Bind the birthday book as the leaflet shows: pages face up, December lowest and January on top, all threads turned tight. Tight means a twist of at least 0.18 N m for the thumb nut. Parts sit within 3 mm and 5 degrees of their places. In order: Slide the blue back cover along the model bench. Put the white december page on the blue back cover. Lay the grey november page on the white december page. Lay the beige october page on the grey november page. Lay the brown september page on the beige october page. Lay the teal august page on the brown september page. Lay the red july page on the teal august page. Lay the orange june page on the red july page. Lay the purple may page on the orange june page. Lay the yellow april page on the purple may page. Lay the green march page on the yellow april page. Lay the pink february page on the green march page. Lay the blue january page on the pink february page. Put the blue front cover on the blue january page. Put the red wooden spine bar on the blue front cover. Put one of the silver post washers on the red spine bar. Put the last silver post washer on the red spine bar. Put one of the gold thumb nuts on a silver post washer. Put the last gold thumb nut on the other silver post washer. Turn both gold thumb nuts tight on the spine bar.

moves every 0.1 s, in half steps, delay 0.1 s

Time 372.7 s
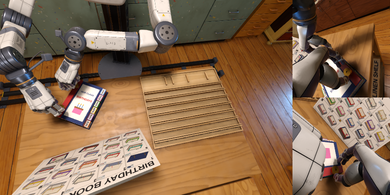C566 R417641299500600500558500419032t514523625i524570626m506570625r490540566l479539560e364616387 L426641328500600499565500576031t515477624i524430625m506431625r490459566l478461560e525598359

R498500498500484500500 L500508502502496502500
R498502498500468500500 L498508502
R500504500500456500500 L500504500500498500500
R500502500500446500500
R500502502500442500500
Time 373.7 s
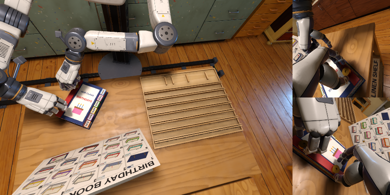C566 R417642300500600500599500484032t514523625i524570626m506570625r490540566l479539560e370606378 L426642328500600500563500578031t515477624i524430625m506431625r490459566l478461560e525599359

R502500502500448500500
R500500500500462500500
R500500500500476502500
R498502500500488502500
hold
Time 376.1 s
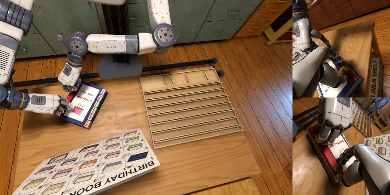C566 R416646300500600500598500519032t514523625i524570626m506570625r490540566l479539560e382596370 L426646328500600500563500578022t515472625i524435625m506435625r490459566l478461560e524601360

Lt502480494i498509497m500507497l501500497
Lr500500497l501500497
Li498509497m499507497r500500497l501500497
hold
Lr500500497l500500498
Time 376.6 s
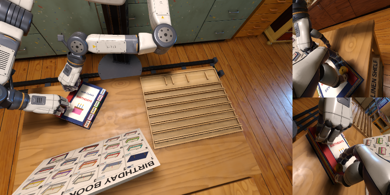C566 R416646300500600500598500519032t514523625i524570626m506570625r490540566l479539560e382596370 L426647328500600500563500578017t515470624i524437625m506439624r490460561l480461555e524601360

Lt502481494l500500498
Lr500499497
hold
Ll500499499
Rt501507500i500493500m500495501 Lr499499498
Rt501513500i500487500m500489501
R500500500500502500500m500488500
Rt501510497i499495498m500496498r500500499l500500499 Lr500499499l500499499
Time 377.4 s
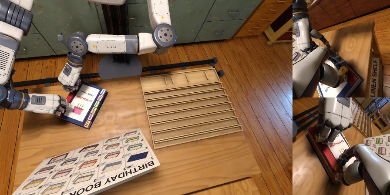C566 R416646300500600500598500519021t515529625i524564626m506566626r490540566l479539560e382596370 L426646328500600500563500578017t515470624i523437625m506439624r490458557l479460552e524601360

R500502500500504500500t503527488i497488494m499491493r500500497l501500498
Rt505539479i497482491m499485490l501500497
R500500500500506500500t506540479i497480491m499483491r500500497
R502498500500526500500t508540479i497479491r500500497l501500497
R502498500500550500500i496479491m499483491r500500497
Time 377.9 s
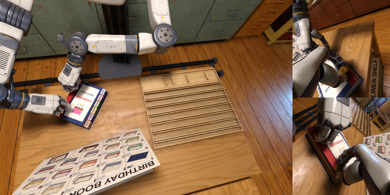C566 R416647300500600500599500516015t513532623i525563625m506563624r490540563l479539557e381598371 L426647328500600500563500578017t514470624i523437625m506439624r490458556l478459551e524601360

R500498502500564498500r500500497l500501498
R500498500498568498500t512539479m499482491r500500497l500500498e442550547
R502498500498570500500
R502498500500570500500t516537480i494479491r499501498l500501498
R500498500500568500500
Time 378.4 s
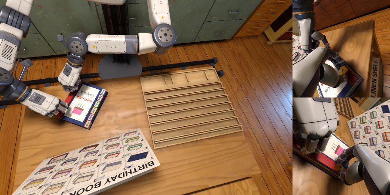C566 R416647299500600500594500465012t507535622i526562625m506562624r491540558l479539553e368610381 L426646328500600500563500578017t514470624i523437625m505439624r490458556l478459551e524601360

R500498500500562500500t517537480
R500496500498542500500t518537479r500501499l500501499
hold
R500498498500504500500t519538479i495478490r500501499l500501499
hold
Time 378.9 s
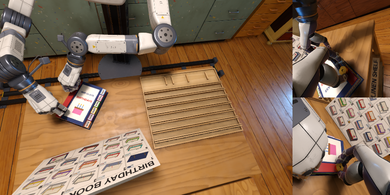C566 R416647300500600500571500430012t507535622i526562625m505562624r490541557l478541552e363615387 L426647328500600500563500578017t514470624i523437625m505439624r490458556l478459551e524601360

Rt519538479i493477490r500502499
R504496500500512500500i490477489m500485493
R506494499500534502500t518538478m500486493
R506494499500554502500
R506494501500560500500t517538478i488475487
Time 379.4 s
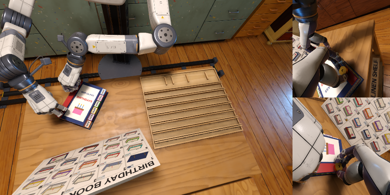C566 R416647299500600500564500423010t511535623i532561624m506559623r490543556l478542551e363616387 L426647328500600500563500578017t514470624i523437625m505439624r490458556l478459551e525601360

R504494502500548500500t518537478i486474486
R502496500500524500500
R500496498i492474487
hold
hold
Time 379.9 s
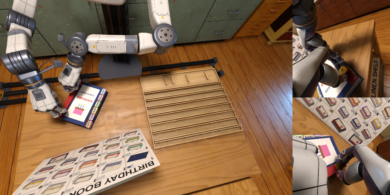C566 R417646299500600500537500407012t513535623i528563625m506562624r490543556l478542551e365619389 L426646328500600500563500578017t514469624i523437625m505438624r490458556l478459551e524601360

hold
R504496498500488500500t513535480i494474489m500487494
R508496495500472500500t512529485i494478491m500490496
R508496495500462500500t511525488i495480492m501493497
R506496497500462500500t506522491i496482493m501496498
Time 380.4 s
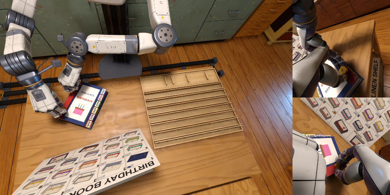C566 R417647299500600501546501411013t521534623i525564625m505560624r490543556l478542551e364618388 L426647328500600500563500578017t514469624i523437625m505438624r490458556l478459551e525601360

R504496500500476500500t502520493i497484495m501497499
R504496500500490500500t500517494i496485495m501499500
Rt499516494i496486495
R502496502t498516494m501500499
Rt498515495i497487496m501500500 Lt501483495i499511497r500499500l500499500
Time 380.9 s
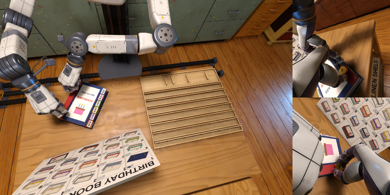C566 R417646298500600501561501421014t523533623i524565625m505560624r490543556l478542551e364616387 L427647328500600500563500578017t514469624i523437625m505438624r490458556l478459551e525601360

Rt498515495 Lt503472489i498516495m500512495
Rt497514496 L496498500500502500500t505459479i497523491m500519491
Rt497514495i498486495 L496498500500516502500t506459478i496523490
L496498500500536502500t506458477i495522490m499520490
L500498500500554500500
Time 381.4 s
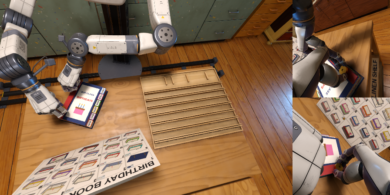C566 R417646299500600501561501421015t521533624i524565625m505562625r490543556l478542551e364616387 L426647327500600500568500573014t514468624i526439625m506439625r490457556l478458551e525601360

Rt497514495 L500498500500564500500m501520490
L502498498500568500500
Rt496513496 L500498498500570500500
L500498500500570502500t503460479i495523490
Rt495513496m501497499 L498498500500572502500
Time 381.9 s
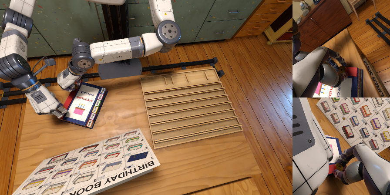C566 R418646298500600501561501421015t520533624i524564625m505562625r490543556l478542551e364616387 L426647328500600500597500524011t517467623i525439625m500442624r490457556l478458551e527596359

Rt495514495i498487496 L498498500500568500500
L498498502500564500500t499461478i498526488m505517490
Rt495514495 L498498504500548500500
L498498504500526500500t495462479i497528487
Li494526488m501517491
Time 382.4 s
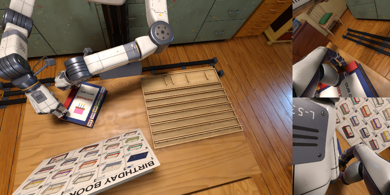C566 R418646299500600501561501421016t519532624i524563625m505562624r490543556l478542551e364616387 L426647327500600500597500474012t520466624i526438625m504441624r490457556l478458551e520597358

Rt494515495i497489496m501499499 Lt495462479i493524489m501517491
Lt496463481
Lt498463480m503519489
Lm498518491
Rt493515495m501498499 L502498504500502500500t501461480i494521490m496517492
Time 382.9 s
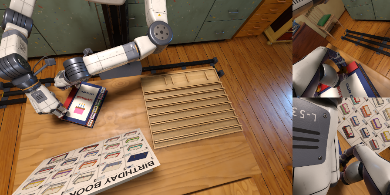C566 R418646299500600501561501421016t518532624i523564625m506562624r490543556l478542551e364616387 L426646327499600500596501473014t514468624i526440625m509438625r490457556l478458551e519597358

L502498502500522500500t502462481i494521491
L500498502500548500500m498519491
L498498502500564498500m499520490e439484491
Rt493515494 L500498502500568498500t503462480i493521490
L500498502502548500500
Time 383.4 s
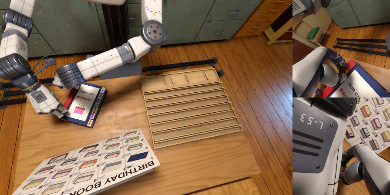C566 R418646299500600501561501421016t517532624i523564625m506562624r490543556l478542551e364616387 L426646328500600500583500444013t513468624i526440625m505438625r490457556l478458551e512596357

L500498502502522500500t503461480i495523490m500520489
Lt503460479i499525489m501521489
hold
Rt494514495m501497499 Lm502522488
Lt503460479i504525490m506523487
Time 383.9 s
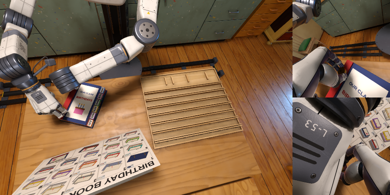C566 R418646298500600501561501421016t515532623i523564625m506564624r490543556l478542551e364616387 L426647328500600501573501432014t513468624i516437625m499440625r490457556l478458551e506595356

hold
L502496498498500500500m501523488
hold
Lm501524487
hold
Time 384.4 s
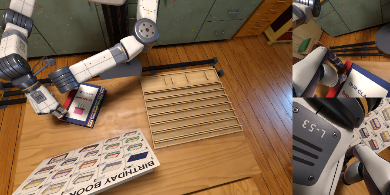C566 R418646298500600501561501421016t514533623i523565625m506564625r490543556l478542551e364616387 L426646328500600501572501431015t512469624i516439625m502437626r490457556l478458551e505594356

hold
L504498496500520500500m498522488
L507498493498542498500
R500498502 L503498494498554498500
L502498496498552500500t500458478m496521489e436470502
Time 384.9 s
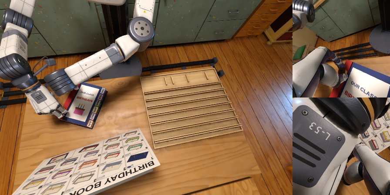C566 R418646298500600501561501421017t514533623i523565625m506564625r490543556l478542551e365616387 L427646327500600500559500419016t515469624i518439625m509438625r490457556l478458551e501593356

L500496498500534500500
hold
Rt496512496i498486495 L500496500500504500500t497459479i504525489m502522488
hold
Lt496460479
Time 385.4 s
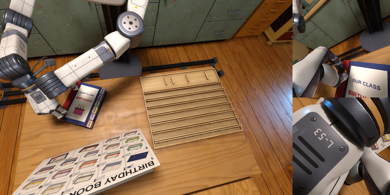C566 R417646298500600501561501421017t514533623i523565625m506564625r490543556l478542551e365616386 L427646327500600501542501409014t516468624i516439625m503438625r490457556l478458551e492590357

Lt497461480
R502498504500502500500 L498498498498498500500t496480493i503513496m501511496
R502498504500508500500 L493498495498492500500t500501500i499500500m499500500
R502498504500514500500 L492498495498484500500t500502500i499498500m499498500e506496495
R502498504500516500500 L494498497500478500500t499504500i498496500m499496500e520496496
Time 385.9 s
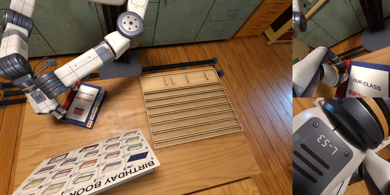C566 R417646298499600500557501418016t513533623i523564625m506565625r490543556l478542551e365616387 L426646327500600500545500411018t518470624i517436626m503437626r490457556l478458551e492590357

R502496504500514500500t499512496m501494498 L498498498500468500500t498508499i501494499m501493499r500502502l500501502
R502496504 L500500498500460500500t498507500i502493499m502493499r500503504
L502500500498444500500t499503500i505493499m502497500r500502507l501502505
Rt501513496i498488496 L502500500498426500500i505500500m502500500l501501503
L502500502500410500500r500501503e602508501
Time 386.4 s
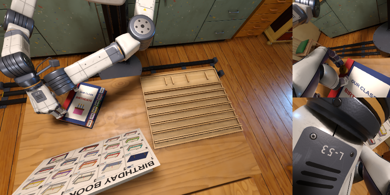C566 R417646298500600501550501414016t512532623i524563625m506564625r490543556l478542551e365617387 L425646326501600500574499433034t516477624i520427625m505429625r490460562l478460555e502591356

L500500502500402502500t499499500i503504501m501501500r500500502l501501503
L500498502498402502500r500500502
L500498502498412502500r500500502
Rt502513496m501495499 L500498502500416502500r500500502l500500502e543490504
L498500502500418502500e525526512
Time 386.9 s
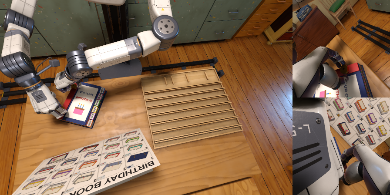C566 R418646298499600501550501414016t512532623i524563625m506564625r490543556l478542551e365617387 L425646326501600500600499508030t515476624i524431626m506431625r490460565l479461558e523590356

L498500502500416502500e508568523
L500500500500412500500e492574525
L502498498500410500500
Rt502514496 L500498500498432500500
L500500500498468500500
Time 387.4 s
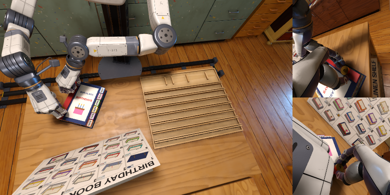C566 R418646298499600501551501414016t513532623i524563625m506564625r490543556l478542551e365617387 L425646326500600500568500573030t515476624i524431626m506431625r490460566l479461560e524601360

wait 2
Rt503514496
hold
L500498502
L500500504
hold
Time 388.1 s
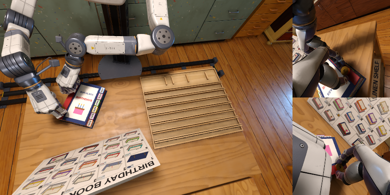C566 R418646298499600501551501414016t513532624i524563625m506564625r490543556l478542551e365617387 L425646326500600500563500578030t515476624i524431626m506431625r490460566l479461560e523603361

hold
hold
L498500504t500492500i500509500m500508500
Rt504514495m500495498 L496500504500502500500t500489500i500512500m500512500
Lt500489500i500507499
L498498502500502500500t501502500i500502499
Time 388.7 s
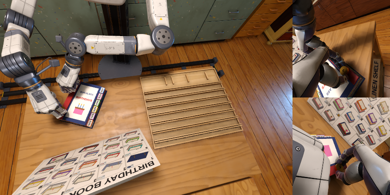C566 R418646298499600501551501414016t514532624i524563625m506564625r490543556l478542551e365617387 L425646327500600500563500578020t514472625i524437626m506437625r490460566l479461560e523603361

L500500502500504500500t503482494i498510496m500506496r500500498l500500499
L500500502500508500500t505467486i497518494m499513493r500500497l500500497
L500500502500524500500t505465486i497518494m499513493l501500497
L500498500500544500500m499514493r500500497
L498498500500560500500t504463483i495519492m500515492r500500497l501499498
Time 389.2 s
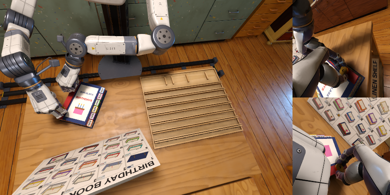C566 R418646298499600501551501414016t514532623i524563625m506564625r490543556l478542551e365617387 L425646327500600500569500572015t515470624i525440626m506440625r490460564l479461557e524603361

L498500502500564500500t503459480i494522491m500516491r500500497l500500498
L498498502500552500500t501456476i495524489m500517490r500500497l500500498
L498498502500536500500i497526489m499517491r500500497l500500498
L500500500500526500500t498456476i501526488l500499498
L502498500500524502500t496457477r500499498l500499498
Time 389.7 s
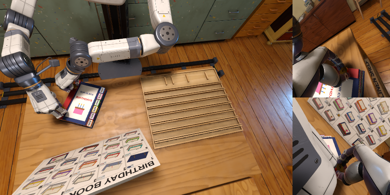C566 R418646298499600501551501414016t514532623i524563625m506564625r490543556l478542551e365617387 L424646327501600500594499535015t522470624i519438626m505442624r490460560l479461554e525599360

L502498498500522500500t495459478i496524489r500499498
Rt505513496 L502498496498524500500t494462480i495518492m505518490l500499499e493490495
L502498496498542500500t493463481r499499499l500499499
L502498496500558500500t492463480
L502498496500564500500t490463481i499520491m502519490r499499499l500499499
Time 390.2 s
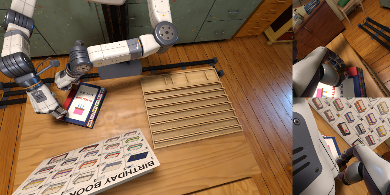C566 R418646298499600500551501414016t514533623i524564625m506564625r490543556l478542551e365617387 L424646328500600500600500510011t522467624i520442625m503440625r490459557l478459552e524598359

Rt504511497i497486495m501492497 L501498494498556500500t489468483i501515493r500499499
L503496492498534500500t498469484m501515492r500498499
Ri497485495m501492498 L503496492
Rm501493498 Lt497471485i500515494m505516492
Rt503510497m501492497 Lt495478488
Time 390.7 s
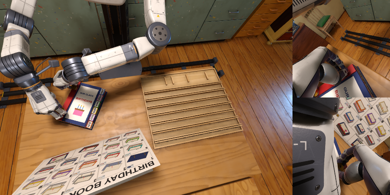C566 R417646298500600500550500414016t515534623i524565625m506566625r490543556l478542551e365617387 L424647328499600500596501472000t526454620i520447623m502445623r490457556l478458551e518598358

Rt501512496m500494498 L502498496500500498500t495484492i501516494m501506498
Lt492513506i506497501m501488507r500503510l501503509
Li506497501m501485508
R498498500 L504502500m501489506
Lt492511504m500497501l500500502
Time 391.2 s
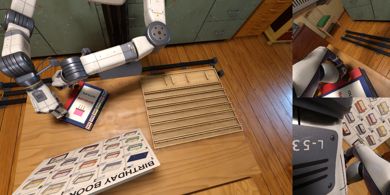C566 R418646299500600501551501414016t517533624i524565625m506564625r490543556l478542551e365617387 L424646327500600500596500472000t522453621i521442626m506445624r490460563l479461557e517598358

Lt492512503i501501500m500501499r500500501
R500500500t499512496m501495498 L500500500500500500500t491513504
Lt490515504m500501500
R500500500 L502502498t491515503
Lt491514502
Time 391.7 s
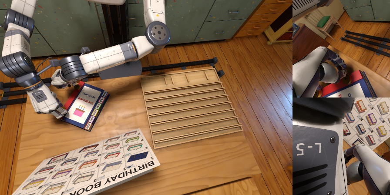C566 R418646298500600500551501414016t517533624i524565625m506564625r490543556l478542551e365617387 L423645328499600500596501471001t517458624i524443626m506443625r490460566l479461560e517598358

Lt491514502
Rt499510497i498488496m501496499 Lt491516502i500497500m500497500
Rt499504499i499495499m500498500 Lt491528500i500487500m500487500
Rt500499500i500501500m500501500 Lt491530499
Rt500497500i500502500m500502500 Lt492529498
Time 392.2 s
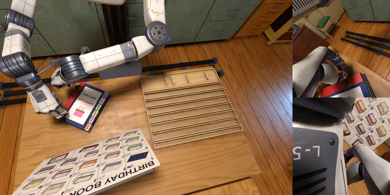C566 R418646298500600500550500414017t517533624i524566626m506565626r490543556l478542551e365617387 L423645328499600500596501471012t516466625i524439626m506439626r490460566l479461560e517598358

Rt500494500i499502499m500504499
Ri499500499
Lt494507500
Ri499496499 Lt495503500
Ri499495499m501500500 Lt496500501
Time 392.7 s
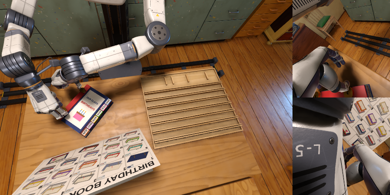C566 R418646298500600500551500414029t517528623i524574626m505570625r490543556l478542551e365617387 L423645328499600500596501472043t513488623i524430626m506430626r490460566l479461560e517598358

Lt496498500
Ri499494499 Lt497497500
Ri498494499 Lt499496500
Ri498493499 Lt501496501
Lt502495501
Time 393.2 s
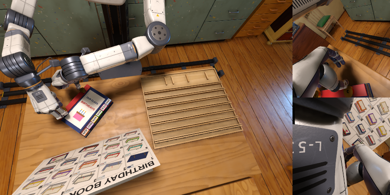C566 R418646298500600500551501414029t517528623i524573626m506570625r490543556l478542551e365617387 L424645328500600500596500472039t510484624i524430626m506430626r490460566l479461560e517598358

Ri499493499 Lt504495500
Rm500499500 Lt504496500
hold
Lt501498500
Ri500496499
